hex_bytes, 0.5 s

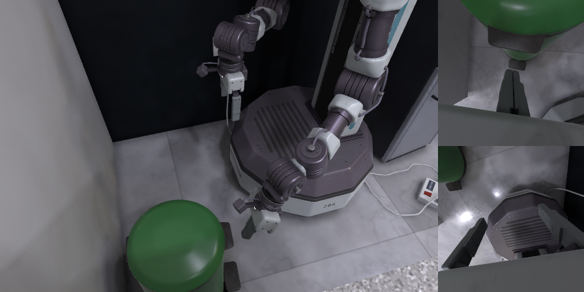R 28 696 758, 0 100 0, -27 0 96, 104. L 61 837 388, -39 88 -25, -12 22 97, 0. Camera 1157, -1 76 65, 100 1 0

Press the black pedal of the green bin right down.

8027FEA8D8008008000006F588AA47800800800FFF
